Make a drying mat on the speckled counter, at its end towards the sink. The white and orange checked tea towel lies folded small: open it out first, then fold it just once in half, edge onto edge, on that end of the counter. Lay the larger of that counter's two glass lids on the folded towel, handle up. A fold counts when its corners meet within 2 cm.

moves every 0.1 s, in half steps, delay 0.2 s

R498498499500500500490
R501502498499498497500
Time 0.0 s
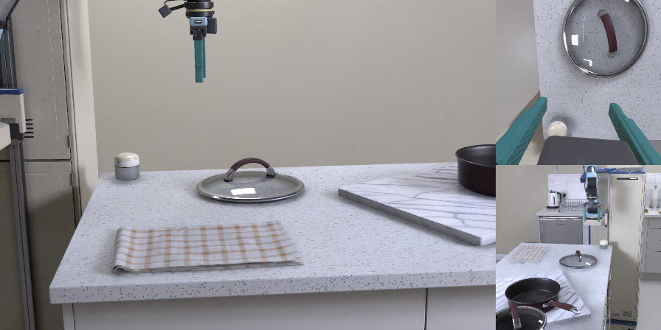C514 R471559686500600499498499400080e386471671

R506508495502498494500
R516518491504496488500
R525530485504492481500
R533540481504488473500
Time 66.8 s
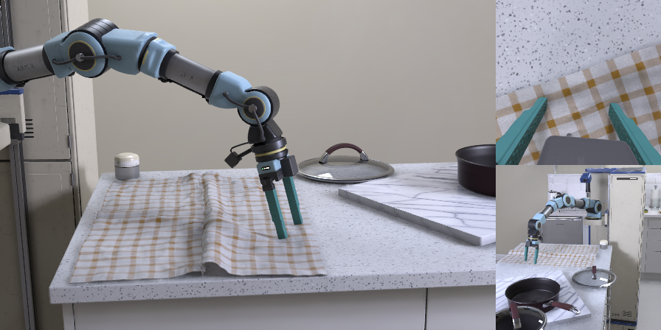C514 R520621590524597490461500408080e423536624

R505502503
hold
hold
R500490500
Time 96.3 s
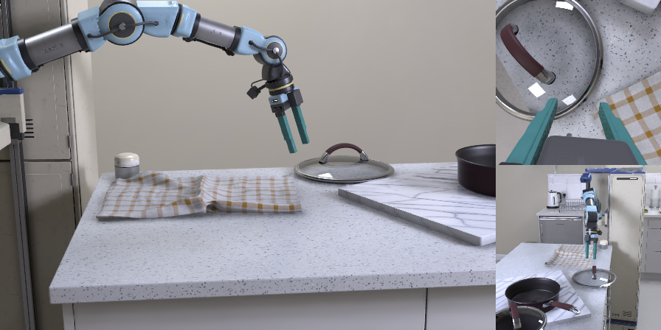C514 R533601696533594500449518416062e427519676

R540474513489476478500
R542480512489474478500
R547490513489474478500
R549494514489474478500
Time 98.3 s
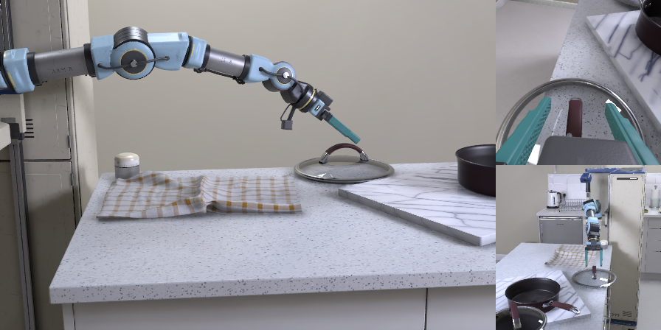C514 R566601706575565513516500401070e433542678

R500536500
R502524501
R500510500
hold
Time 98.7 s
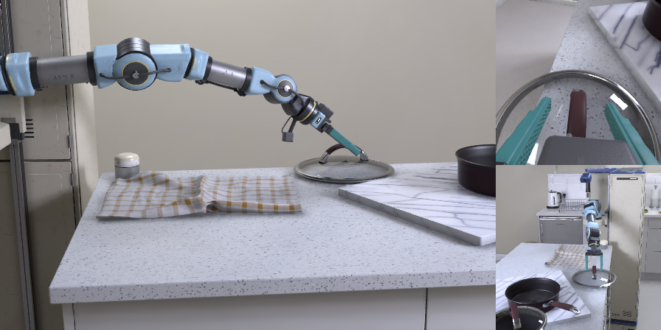C514 R567609707575565513517500402070e433549679

R498496499
hold
R498498499500500500460
R498498499500500500460
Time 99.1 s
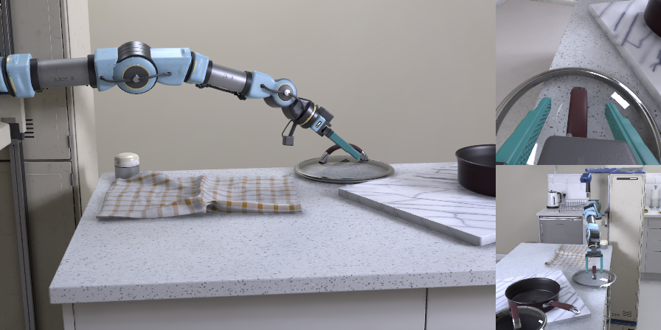C514 R567610707575564513517500402070e433549679

R498498499500500500460
R498498499500500500460
R498498499500500500460
R500498500500500500462
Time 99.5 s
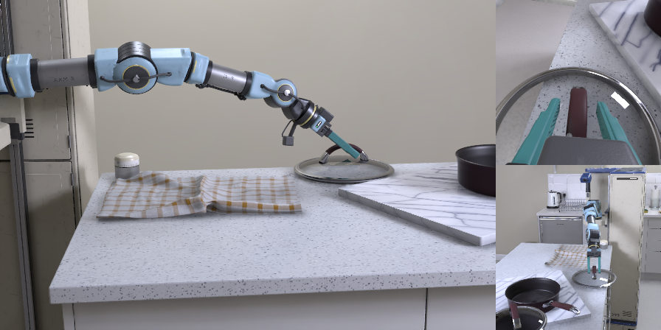C514 R567610707575565513517500402038e433549679

hold
R498498499
hold
hold
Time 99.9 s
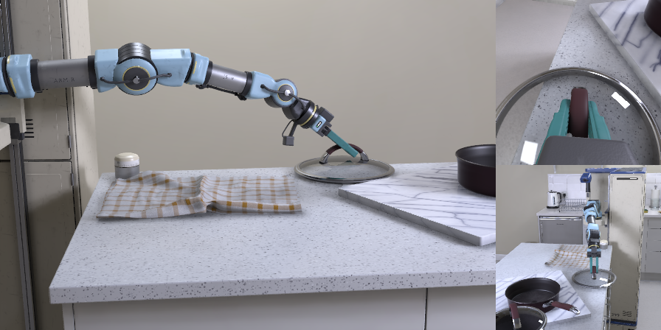C514 R567610707575565513517500402020e434550679

R498484499
R498466499
R497432498
R492406497
R473420486
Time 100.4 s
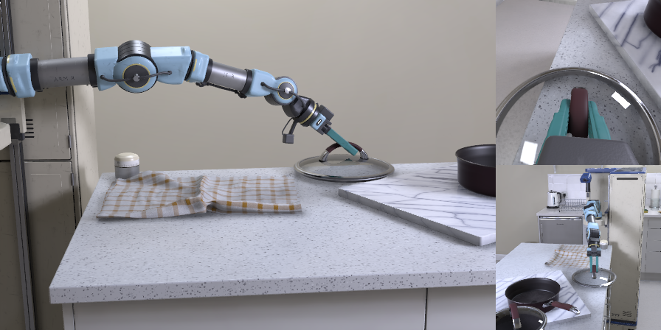C514 R567605707575565513517500402020e433545678

R451454476e477384467
R436472465e470388467
R423482461e459388479
R409488452e452390491
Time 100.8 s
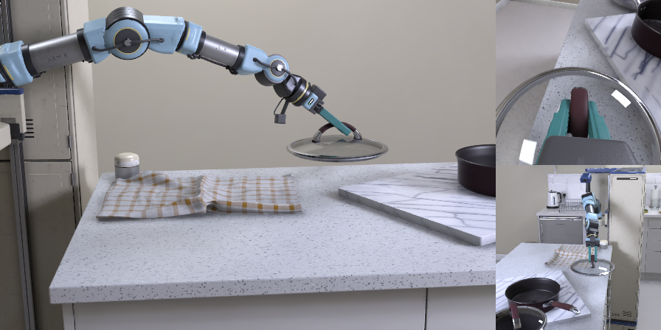C514 R558595702575564513517500402020e428523673

R402490444e448398498
R402492444e449414503
R403490447e451426507
R399492449e448432505
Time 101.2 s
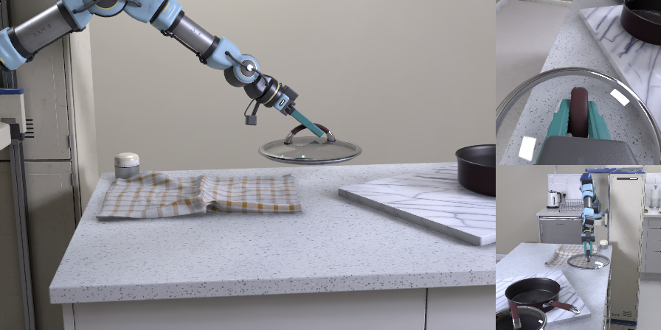C514 R539594691576564513517500401020e417502672

R401490446e451440500
R406494449e455448495
R404494448498502499500e457452492
R404494445e455456488
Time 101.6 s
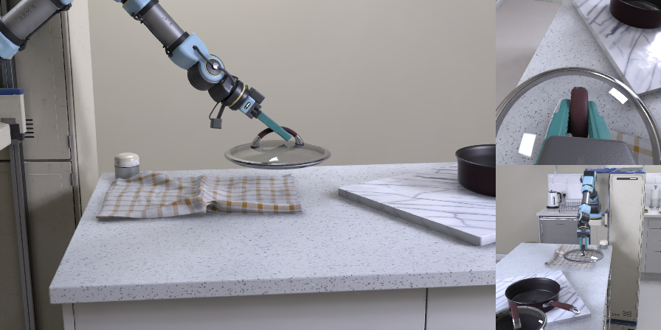C514 R517594680575565514518501402020e406488672

R406492447
R406494447
R407494448
R407496448
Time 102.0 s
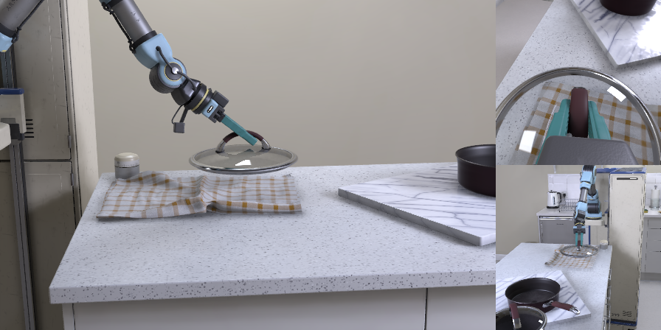C514 R494593667576564513517501401020e397479668

R414500452
R425512458497500501500
R453534472
R482552487
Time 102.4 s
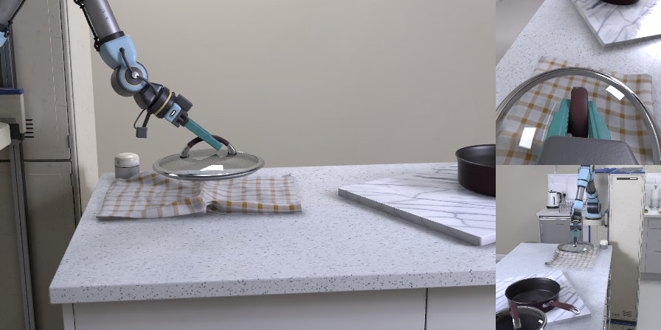C514 R478595658576564513517500401020e390474663

R497554498
R497544501e541536507
R497528501
R497516501
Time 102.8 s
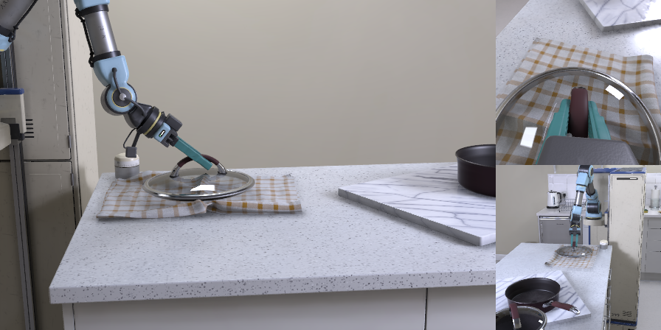C514 R476606656576564513517500401020e399481664

R497504498
hold
hold
R497496501
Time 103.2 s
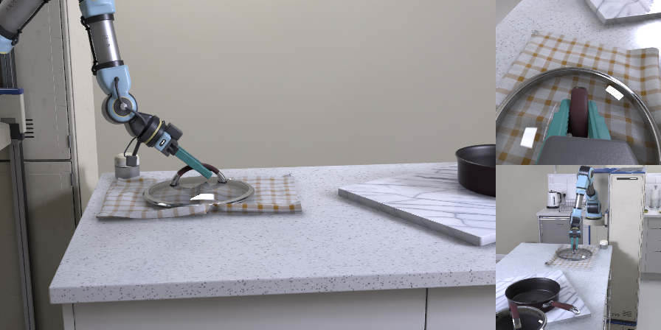C514 R476609656575565513517500401020e402483664

hold
R500500500500500500530
hold
hold
hold
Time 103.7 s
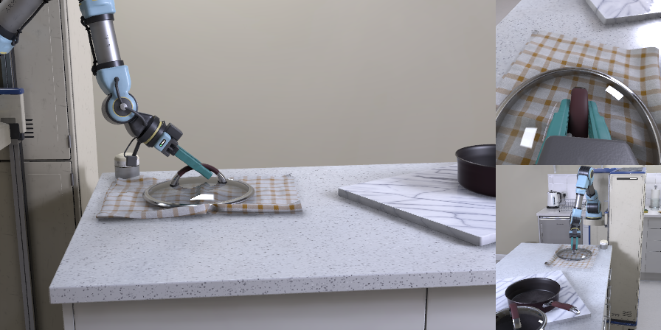C514 R476609656575564513517501401029e402483664

hold
hold
R497498501
hold
